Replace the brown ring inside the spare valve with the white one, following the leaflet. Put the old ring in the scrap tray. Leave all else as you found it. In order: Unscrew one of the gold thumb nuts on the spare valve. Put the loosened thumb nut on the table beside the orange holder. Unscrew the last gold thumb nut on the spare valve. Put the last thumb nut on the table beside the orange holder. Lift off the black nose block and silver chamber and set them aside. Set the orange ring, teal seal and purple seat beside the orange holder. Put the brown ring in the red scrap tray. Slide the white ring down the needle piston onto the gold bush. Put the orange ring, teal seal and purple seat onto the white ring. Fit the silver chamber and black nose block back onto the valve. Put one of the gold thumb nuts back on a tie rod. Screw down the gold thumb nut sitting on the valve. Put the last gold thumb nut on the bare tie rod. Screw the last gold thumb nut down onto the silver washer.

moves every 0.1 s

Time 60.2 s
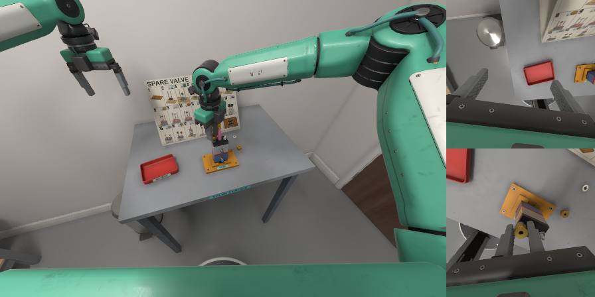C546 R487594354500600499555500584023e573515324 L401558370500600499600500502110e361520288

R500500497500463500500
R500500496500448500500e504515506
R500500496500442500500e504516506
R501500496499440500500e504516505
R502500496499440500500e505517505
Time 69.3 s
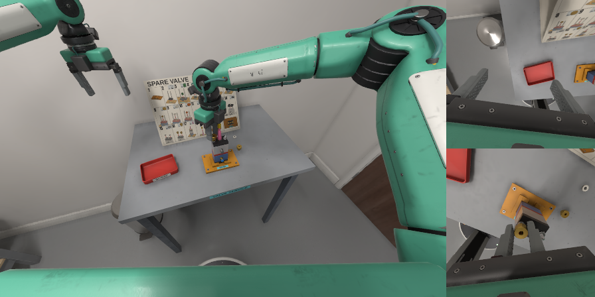C546 R487594354500600499555501583024e574515324 L401558370500600499600500502110e361520288

R500499497500464500500
R500499496500449500500
R501499496500441500504e504514505
R501499496500440500500
R502499496500440500500
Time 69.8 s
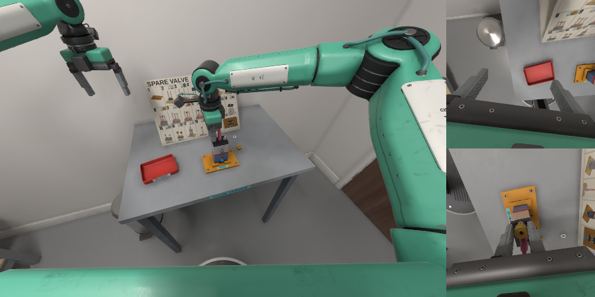C546 R487593352500600500462500592024e576522326 L401558370500600499600500502110e361520288

R502499497500440500500
R503499497499440500500
R503499497499444500500e503512503
R503499498500464500500
hold
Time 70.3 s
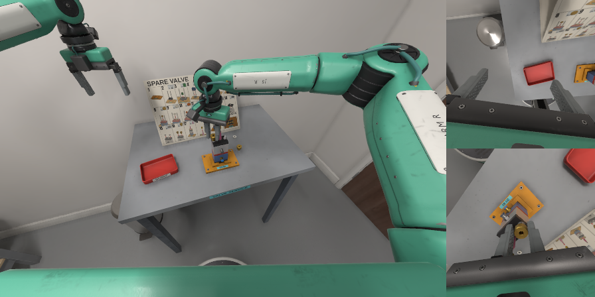C546 R488593352500600499405500530024e578528328 L401558370500600499600500502110e361520288

R501499499500498500500
hold
hold
R501499499500509500510
R500499499500520500505
R499499499500536500500
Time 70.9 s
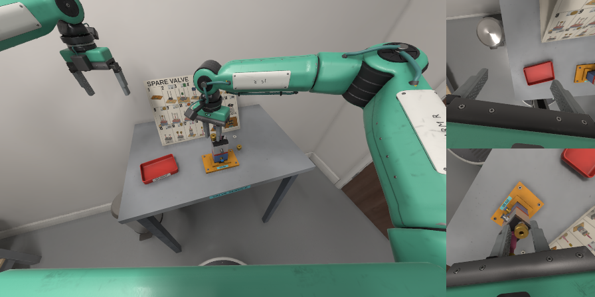C546 R488593352500600499409500542034e578527328 L401558370500600499600500502110e361520288

R499499500500551500500e494490498
R500499501500559500500
R500499501500560501500
R500499501500560501500e494487496
R501499502500560500500
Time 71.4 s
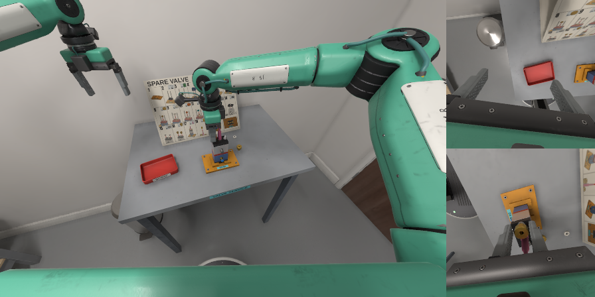C546 R487593353500600499491501600029e576521326 L401558370500600499600500502110e361520288

R502498502500560500500
R502499501501556500500
R502499500501536500500
hold
hold
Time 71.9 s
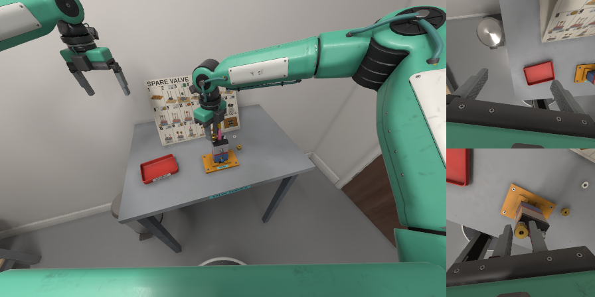C546 R487593354500600499562500578029e574516324 L401558370500600499600500502110e361520288

hold
hold
R501499498500492500488
R501499498500481500500e500504502
R500499498500463500500
R500499497500448500500
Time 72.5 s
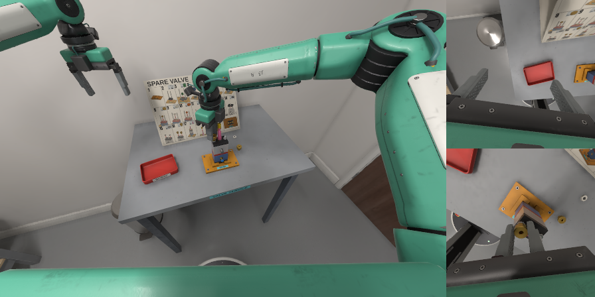C546 R487593353500600499536501593022e574517325 L401558370500600499600500502110e361520288

R501499496500442500500
R501499496500440500500e504515505
R502499496500440500500e503514505
R502500496500440500500e503515505
R503500497499440500500e503515504
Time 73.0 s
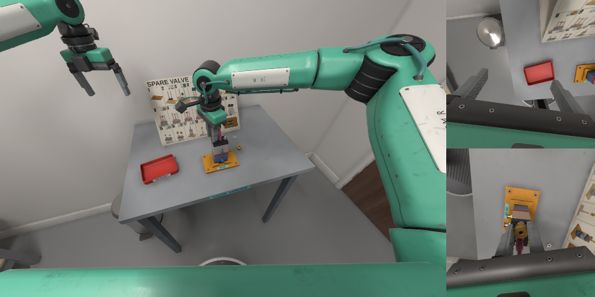C546 R488593352500600500433500575022e577525327 L401558370500600499600500502110e361520288

R503500497499444500500
R503500498500465500500
R502500498500487500500
hold
hold
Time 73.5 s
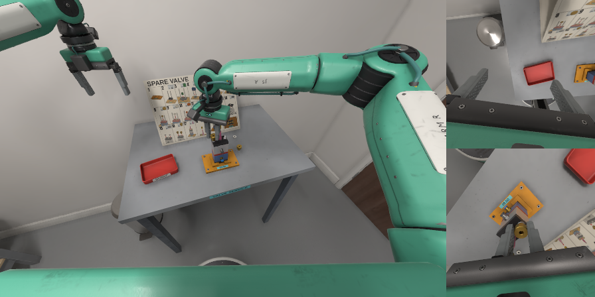C546 R488593352499600500405500530022e579528328 L401558370500600499600500502110e361520288

R501500499499508500510
R500500499499519500506
R499499499500537500500
R499498500500552500500e494489498
R499498501500559500500
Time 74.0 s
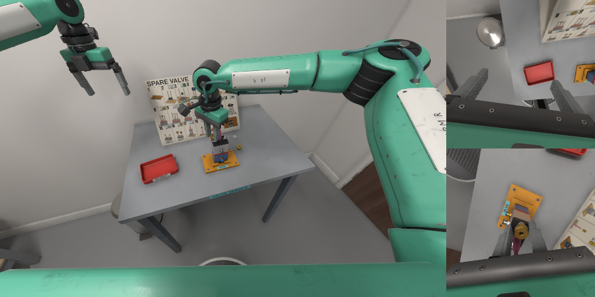C546 R487593352500600499431501572028e577525327 L401558370500600499600500502110e361520288

R500499501500560500500
R501499502500560500500e494487496
R501499502500560500500
R501499501501560500500
R502499501501556500500e495487495
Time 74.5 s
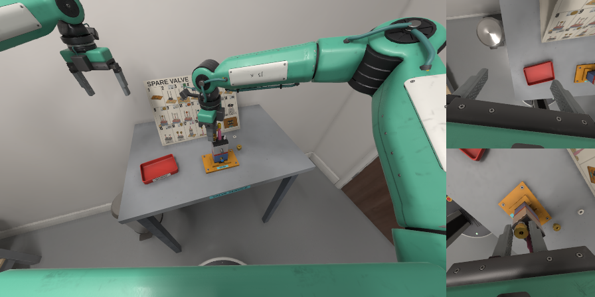C546 R487593353500600499535501594028e574518325 L401558370500600499600500502110e361520288

R502498500500535500500
R501498500500513501500
R502500499
R502500499
hold
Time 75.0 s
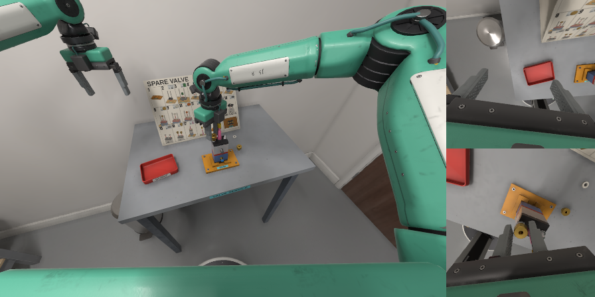C546 R488593354500600499562501578028e574515324 L401558370500600499600500502110e361520288

hold
hold
R500499499
hold
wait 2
R501499498500492500488
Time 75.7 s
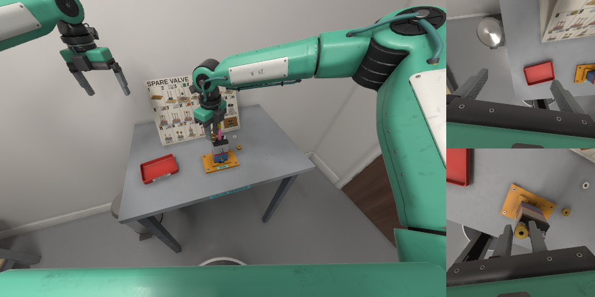C546 R487593354500600499561501579028e574516324 L401558370500600499600500502110e361520288

R501499498500481500500
R500500497500463500500
R500500497500448500500e501514506
R501500496500442500500
R501500496500440500504
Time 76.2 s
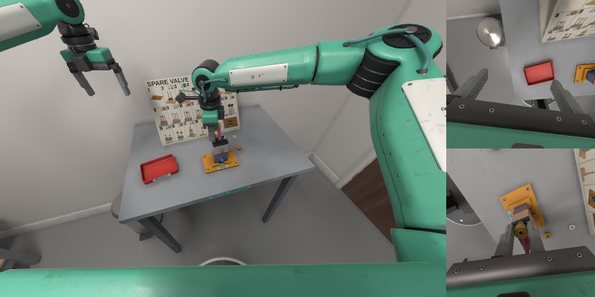C546 R487593353500600499483501599024e575521326 L401558370500600499600500502110e361520288

R502500497500440500500
R502500497500440500500e504514504
R503500497500440500500
R503500498500444500500
R503500499500464500500
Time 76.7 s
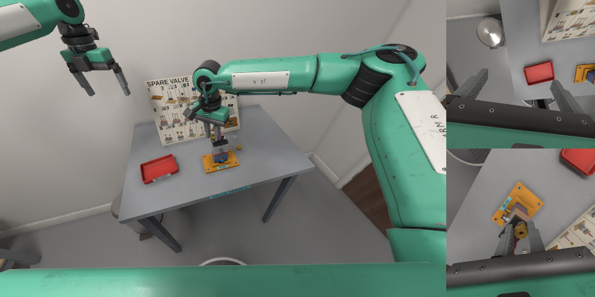C546 R488593352500600499406501534024e578528328 L401558370500600499600500502110e361520288

hold
R501500499
R501500499500500500500
hold
R501500499500501500510
R501500499500508500505
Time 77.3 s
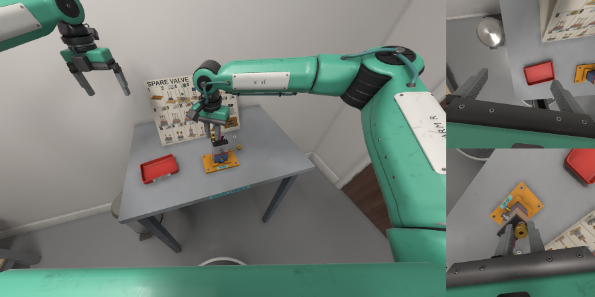C546 R488593352500600499405501531033e578529328 L401558370500600499600500502110e361520288

R500500500500519500500e497496499
R499499500500537501500
R499498500500552501500
R499498500500558500500e494487497
R500499501500560500500
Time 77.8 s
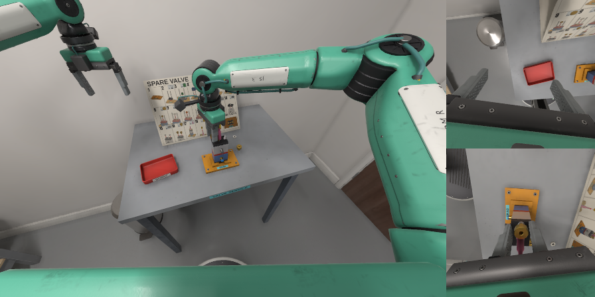C546 R487593352500600499458501591029e576524327 L401558370500600499600500502110e361520288

R500499502500560500500
R501499501500560500500e494488496
R502499502501560500500
R502499501501556500500
R502498500500535501500
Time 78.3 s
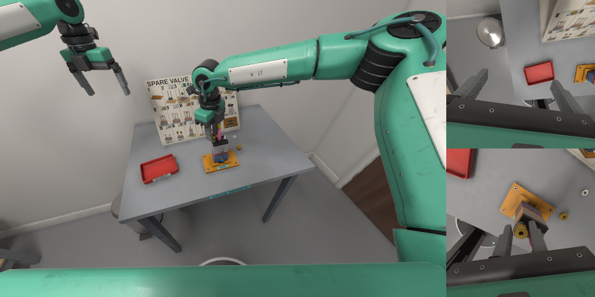C546 R487593354500600499558501581029e574517325 L401558370500600499600500502110e361520288

R501498499500513501500
hold
R501500499
hold
hold
R501499499500492500488
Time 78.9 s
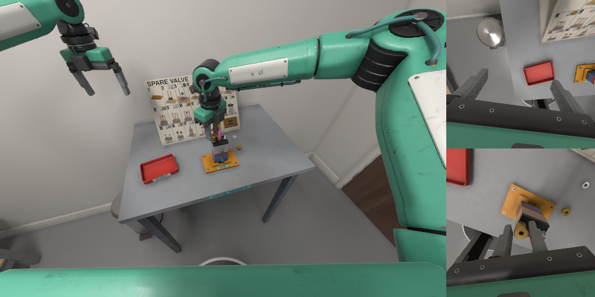C546 R487593354500600499561501579028e574516324 L401558370500600499600500502110e361520288

R501499498500481500500e499504502
R500499497500463500500
R500499497500448500500
R501499496500441500500
R502499496500440500500e503514505
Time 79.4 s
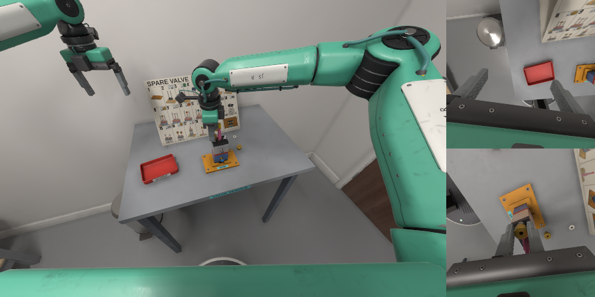C546 R487593353500600499483501599022e576522326 L401558370500600499600500502110e361520288

R502499496500440500500e503512504
R503499497500440500500e503513504
R503499497500440500500
R504499498500444500500
R503499499500465500500
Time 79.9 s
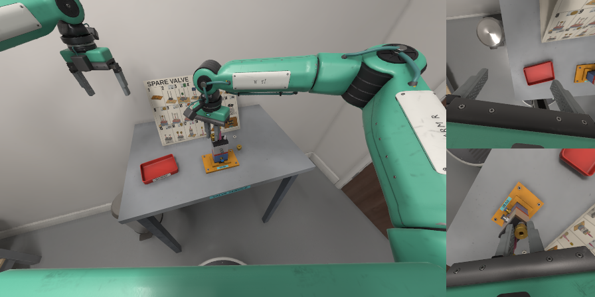C546 R488593352500600499406500534022e578528328 L401558370500600499600500502110e361520288

R502499499500487500500
hold
hold
R501499499500509500510
R500499500500520500507
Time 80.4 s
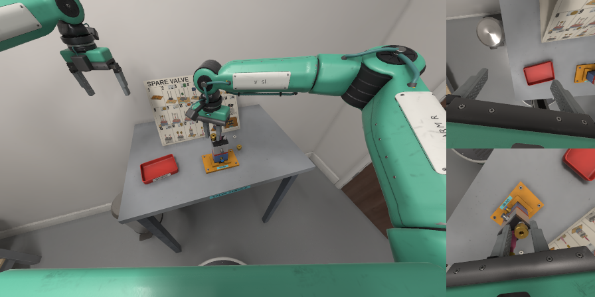C546 R488593352500600499408500538031e578529328 L401558370500600499600500502110e361520288

R499499500500536500500e494493499
R499499500500551500500
R499499500500559500500e494487497
R500500501500560500500
R500499501501560501500
